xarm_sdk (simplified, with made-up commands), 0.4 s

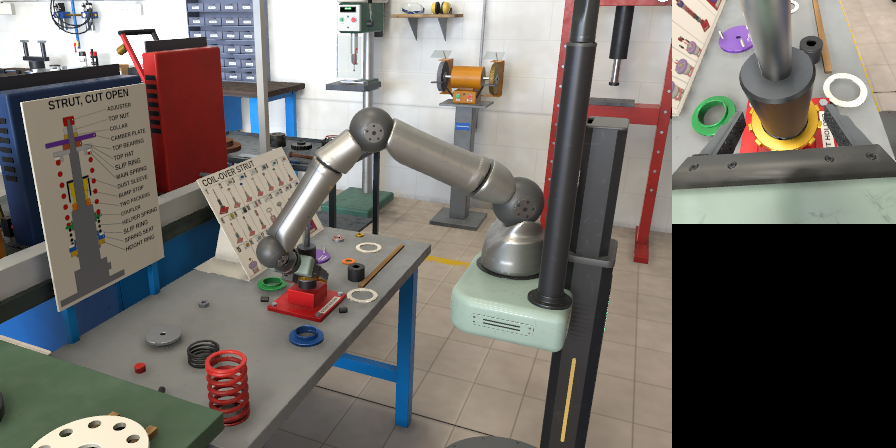R 550 97 813, 5 -81 -58, -100 -7 0, 96. Base. Camera -172 1387 1483, 41 -84 -34, -90 -44 -1
arm.set_servo_cartesian([550.1, 96.9, 812.9, 179.9, -54.2, -86.1])
arm.set_gripper_position(742)
base.move(0.0, 0.0, 0.0)

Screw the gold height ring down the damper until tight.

arm.set_servo_cartesian([549.4, 96.3, 814.1, 180.5, -54.4, -43.5])
base.move(0.0, 0.1, 0.0)
